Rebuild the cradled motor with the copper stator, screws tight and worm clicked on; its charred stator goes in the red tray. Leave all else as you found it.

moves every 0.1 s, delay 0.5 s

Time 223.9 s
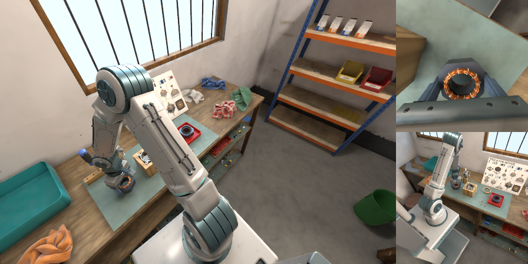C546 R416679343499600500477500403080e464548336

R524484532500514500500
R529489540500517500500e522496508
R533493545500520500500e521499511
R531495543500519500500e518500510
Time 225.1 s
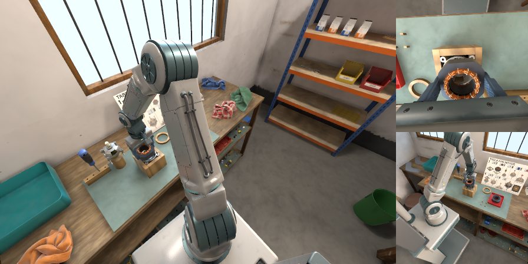C546 R439660376499600500433500426080e488538339

R501499499
R501501499
R500504500
R500507500500501499500
R500508500
R500507499
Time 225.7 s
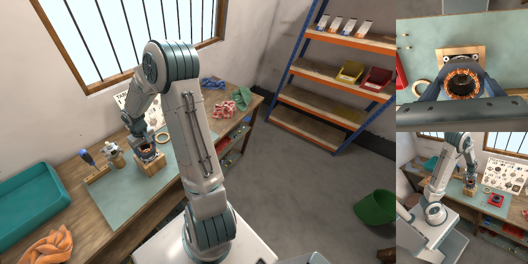C546 R440660376499600501433500426080e489538339

R501506499
R501505500
R500502500
R500500500
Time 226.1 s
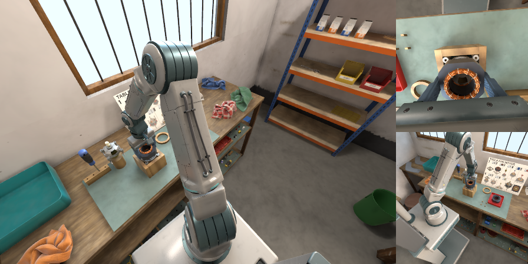C546 R440663376500600500432500426080e487540341

hold
hold
R500501500500500500512
hold
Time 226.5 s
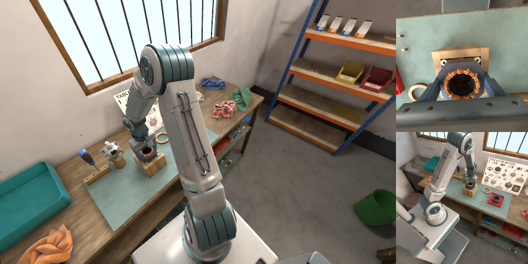C546 R440667376500600500432500426080e486541342

hold
hold
hold
hold
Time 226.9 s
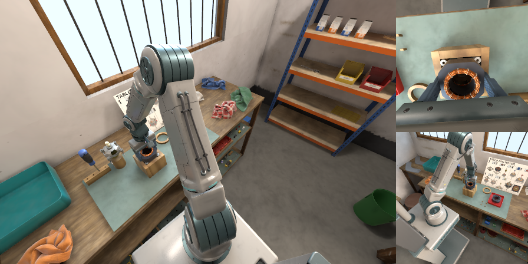C546 R440667376499600501432500426080e486541342

R500494499
R500487499
R500476500
R497468501
R486467500
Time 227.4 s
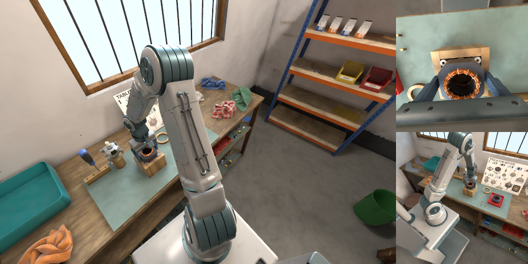C546 R440667376499600501432500426092e485542342

R473472500
R458481501
R448487501
R443489501
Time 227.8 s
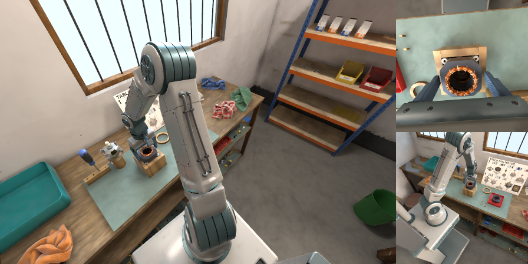C546 R440660376500600501432500426092e489537337

R444489501
R451491501
R459493501
R472495500
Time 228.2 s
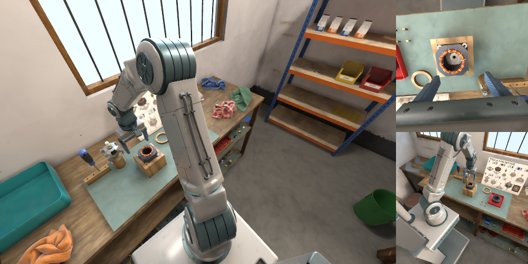C546 R422648376500600501432500426092e482539337

R483497500
R493498500
hold
R500500500
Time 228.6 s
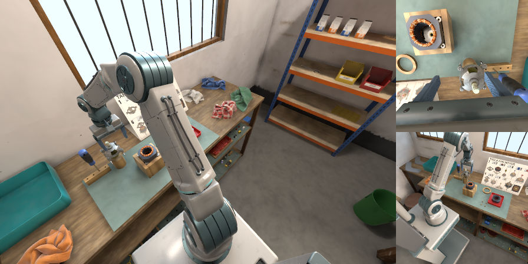C546 R403644377500600500432500426092e470546339

hold
hold
R501504500
R501510500
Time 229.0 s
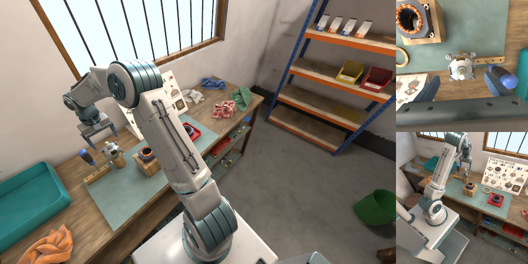C546 R396643377500600501432500426092e467548339

R500520501
R499526501e495511509
R500526501e496511509
R500523500
R500518500
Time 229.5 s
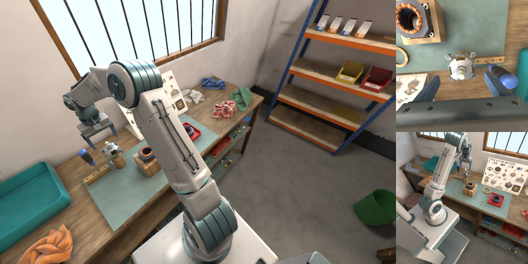C546 R396644377499600501432500426092e467549340

R500514500
R500508500
R500504500
R500502500
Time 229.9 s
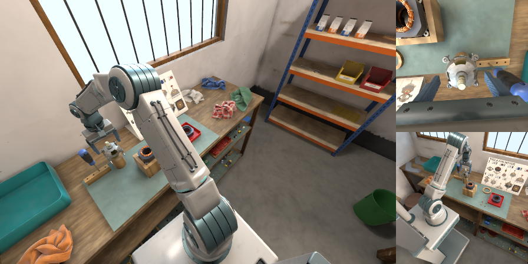C546 R396655377499600500432500426092e464553343

hold
R501500500500500500460
R501500500500500500460
R500500500500500500460
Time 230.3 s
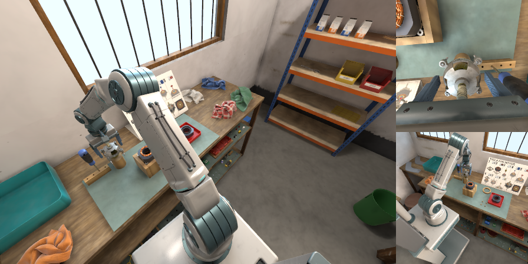C546 R396660377499600501432500426092e463555344

R500500500500500500490
R500500500500500500490
R500500500500500500490
hold
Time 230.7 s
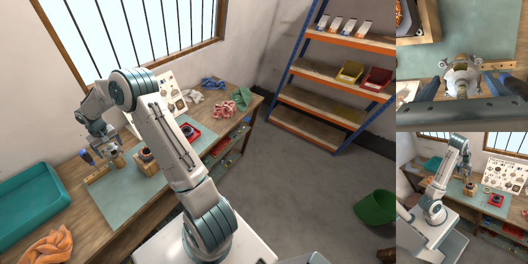C546 R396660377499600501432500426078e463555344

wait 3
R500493500
R500485500
R500471500
R500460500
R500452500
R500451500
R500452500
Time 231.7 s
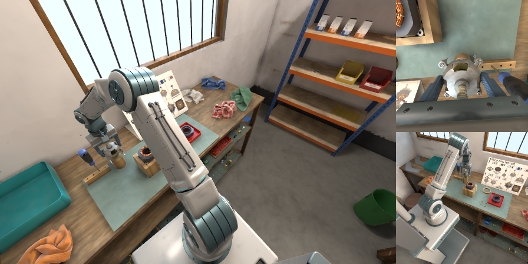C546 R397657377500600500432500426078e464554343

R502454499
R510459499
R521467500
R538479500
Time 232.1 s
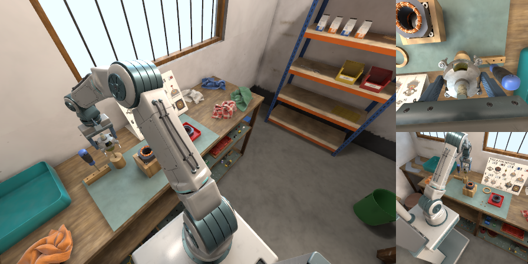C546 R396639377499600501432500426078e468547339

R552489500
R561495499e540477482
R563498498
R557504498
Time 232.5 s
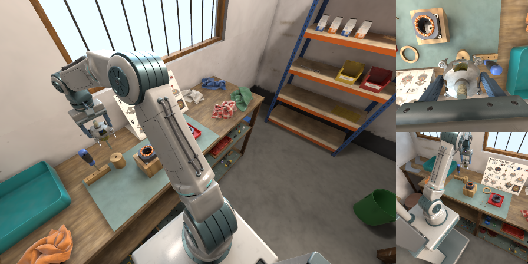C546 R401622377499600501432500426078e474540334

R546510499
R529521500
R515529500
R506532500
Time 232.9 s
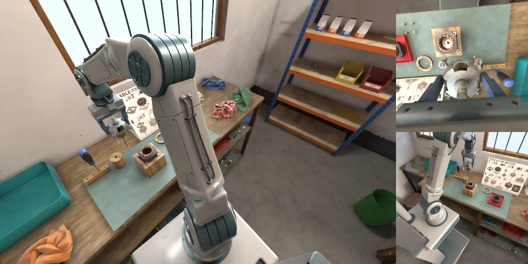C546 R426620376499600501432500426078e490530325

R501529499
R500520499
R500511500
R500504500
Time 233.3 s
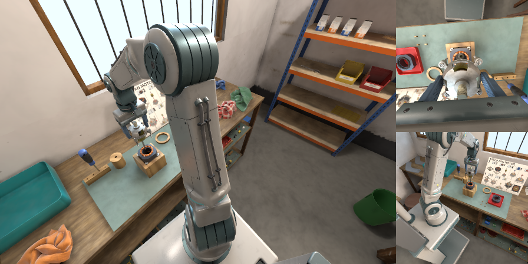C546 R440629376500600501432500426078e495528323

hold
hold
hold
R501499500
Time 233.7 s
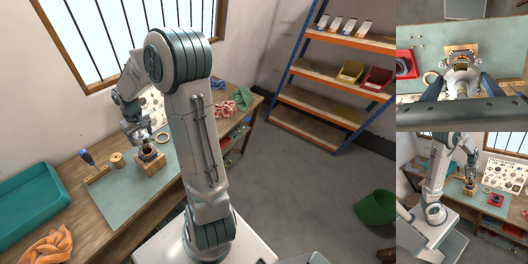C546 R440639376500600501432500426078e493530327

R501500500
R501502500
R500503499
R500506499
R500508500
R500507500
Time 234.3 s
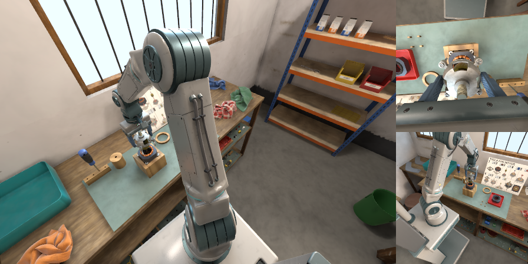C546 R440640376500600501432500426078e493531328

R500506500
R500504499
R500502500
hold
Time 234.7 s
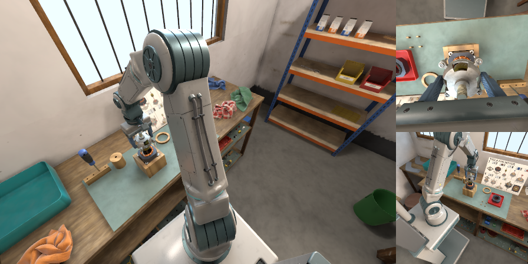C546 R440643376500600501432500426078e492532329

hold
hold
R501501499
R500504500
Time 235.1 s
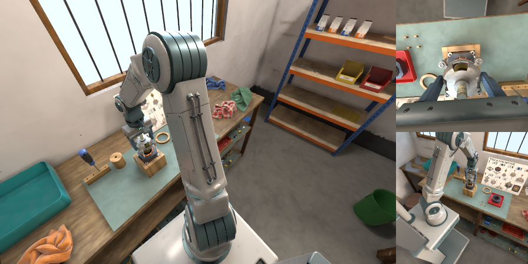C546 R440646376500600501432500426078e492532331

R500510500
R500514500
R501515500
R500512500
R500508500
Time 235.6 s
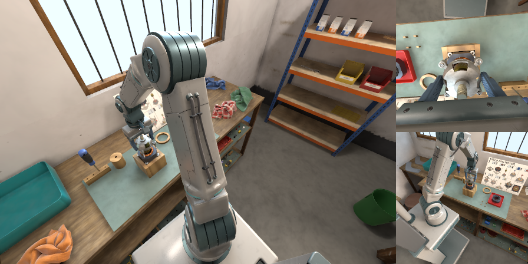C546 R440647376500600501432500426078e491533331

R500504499
R500501500
hold
hold
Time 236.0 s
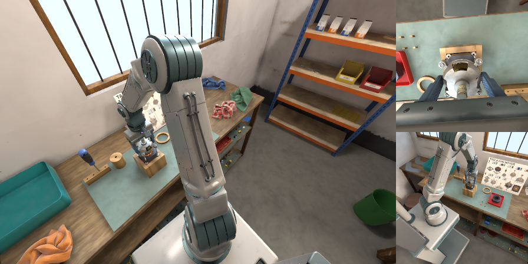C546 R440653376500600501432500426078e489535335

hold
hold
R500499500
R500500499
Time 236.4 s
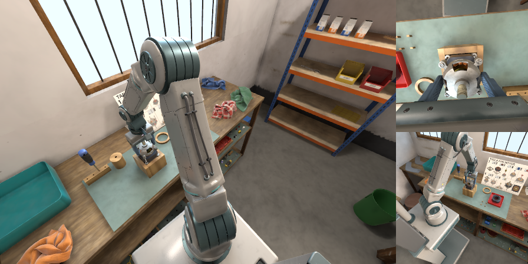C546 R440656376500600501432500426078e489536336

R501501499
R501502500
R500503500
R500504500
R500504499
R500503499
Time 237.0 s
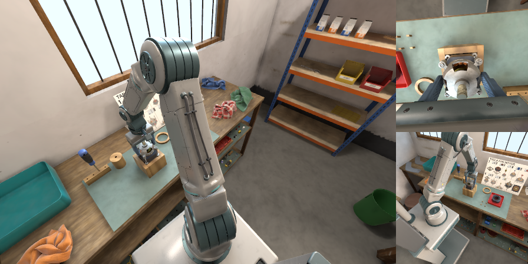C546 R440656376500600501432500426078e488536336

R500502500
R501502500
hold
R500500499
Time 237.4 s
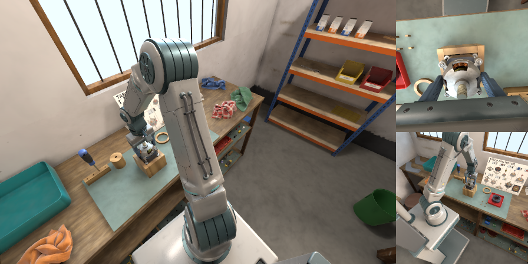C546 R440658376500600501432500426078e488537337

hold
R500500500
hold
R500501500500500500515
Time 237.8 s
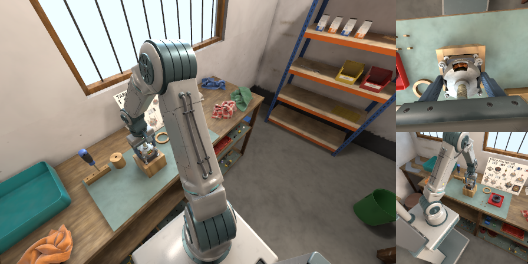C546 R440660376500600501432500426078e487538338

hold
hold
hold
hold
hold
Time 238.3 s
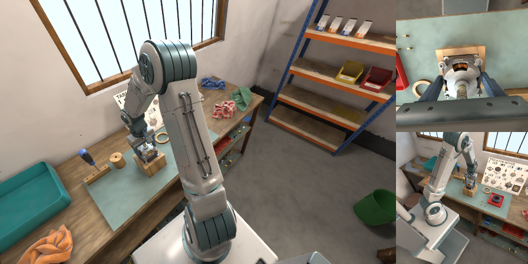C546 R440660376499600501432500426092e487538338

R501494500
R501486500
R500474500
R498465500
R492463498
R484467496500500500465
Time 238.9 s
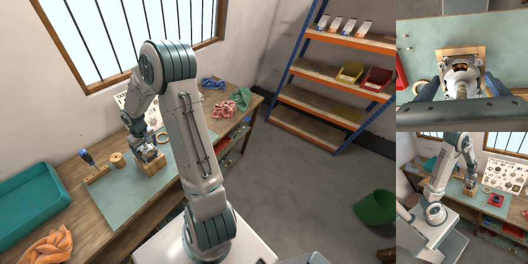C546 R440659376500600501432500426093e487537337

R473475494
R463484492
R453493489500499500500e480510508
R445498487
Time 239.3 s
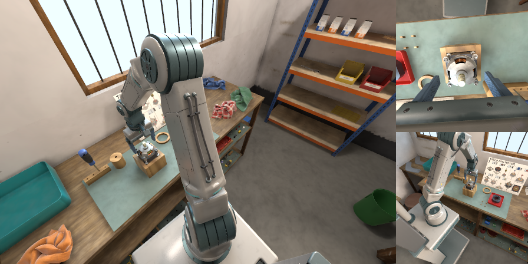C546 R438645376499600501432500426093e491532330

R442500487500499500500
R442501487500499500500
R443501487
R444501487500499501500
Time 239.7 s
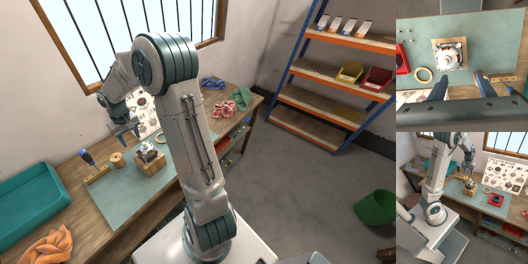C546 R420637371500600501433500426058e485533330

R450501488
R459500490500499500500
R471500493
R482500496
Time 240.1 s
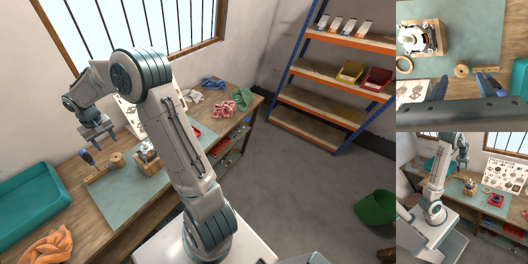C546 R398637366500600500434500425058e470542333

R493500498
R499500500
hold
hold
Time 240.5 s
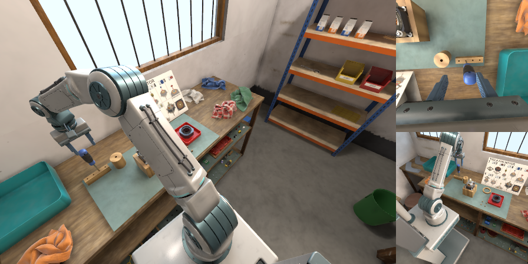C546 R380638362500600500435500424058e458551334

R500504500
R499509500501502500500
R499518500501503499500
R499525499500504499500
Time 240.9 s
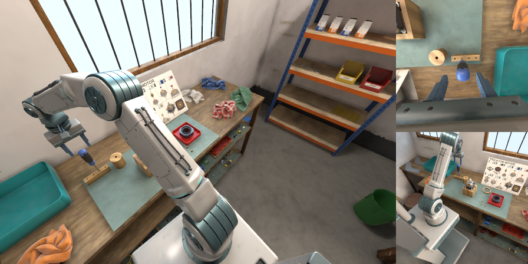C546 R378638362500600500435500424058e456552334

R499528500500503500500
R500527500501502500500
R500524500
R500519500
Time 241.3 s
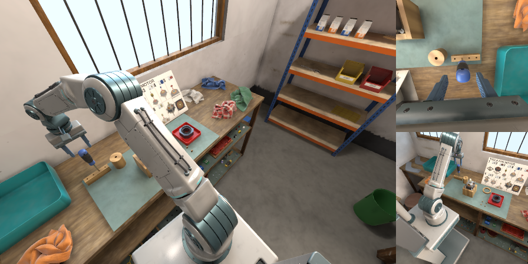C546 R377642362500600501433501426058e455553334

R500513500
R500508500e499504505
hold
R500501500
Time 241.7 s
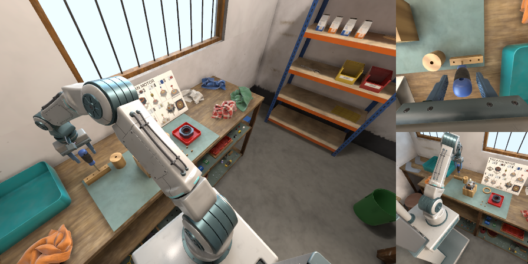C546 R377654362501600502430502428058e451557335

hold
R501500500500500500460
R501499500500500500460
R500499500500500500460
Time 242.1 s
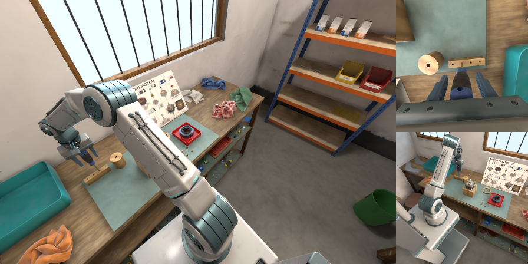C546 R377658362501600502430502428058e451559337

R500500500500500500490
R500500500500500500490
R500499500500500500490
hold
R500500500
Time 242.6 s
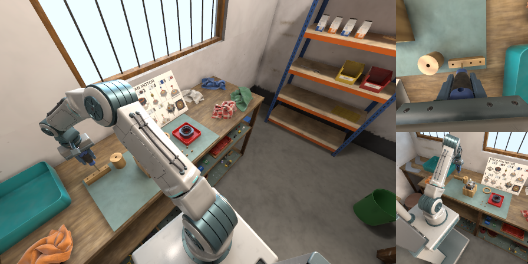C546 R377658361501600502430502428031e451559336

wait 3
R500492500499493500500
R501483501499485500500
R501469501499472501500
R502457501500461501500
R506453501500454501500
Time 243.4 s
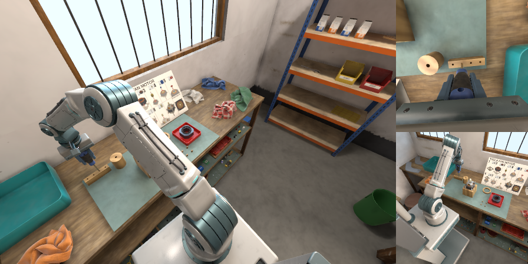C546 R377658361501600502430502428031e451559336

R513455501499450500500
R525464501499449499500
R536473502500449500500e539480507
R546479502500448500500
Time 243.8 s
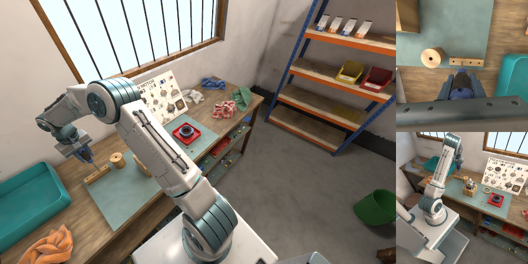C546 R377646362500600501464501407031e456555337

R551483502500448500500
R552486501499449500500
R553486501499449499500
R553486502500449499500
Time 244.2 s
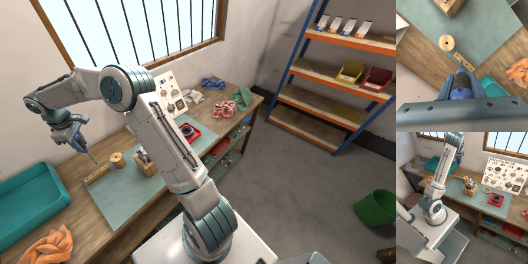C546 R385631362499600501529501404031e470547339

R553486502500449500500e549488493
R552487502500449500500e549491494
R549488503499452499500e546494493
R539493502499459499500e537499497
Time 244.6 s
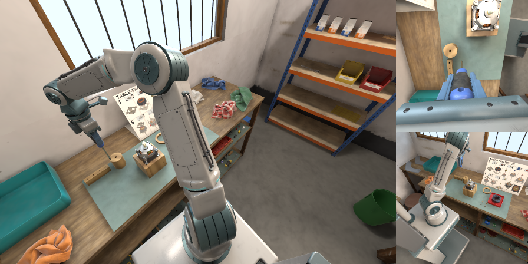C546 R407624363499600501588502452031e491537339

R527500500500466500500e529504503
R515506500500476500500e518506508
R506509501499484500500e508507510
R500508501499490500500e502506508
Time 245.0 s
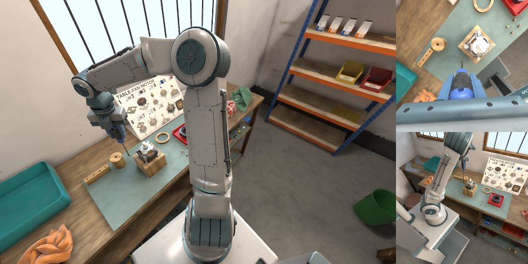C546 R432618364499600501594500535031e511533335

R499505500500495500500e500504505
R500502499
R501501500500499500500
R500500500
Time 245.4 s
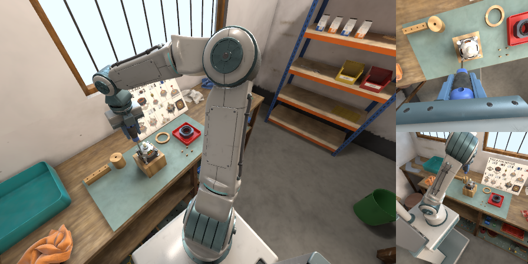C546 R440619364500600501575500566031e520535337

hold
hold
hold
R501503501
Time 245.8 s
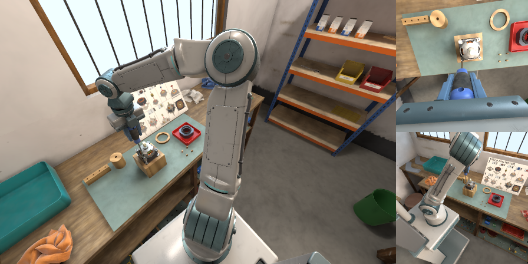C546 R440621364500600501570500571031e520536338

R501506501
R501507500
R501506499500504500500
R500503500500523500500
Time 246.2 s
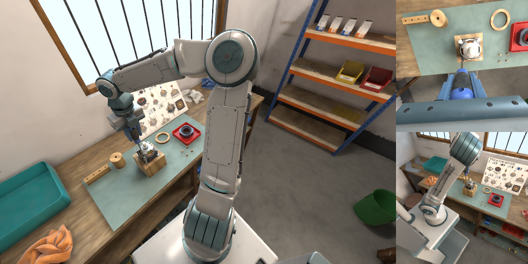C546 R440621364500600501570500572031e520536339

R501502500499544500500
R500502500500553499500
R500502499500555499500
R500501500500556499500
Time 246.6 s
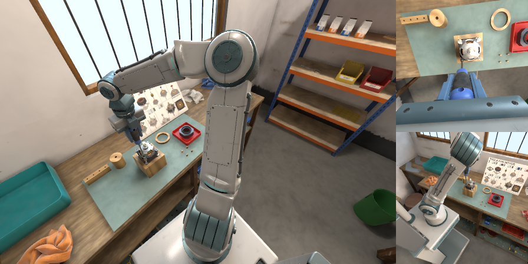C546 R440623364499600501570500571031e520536339

R500501500500556499500
R500501500500555499500
R500501500500551500500
R500501500500532500500
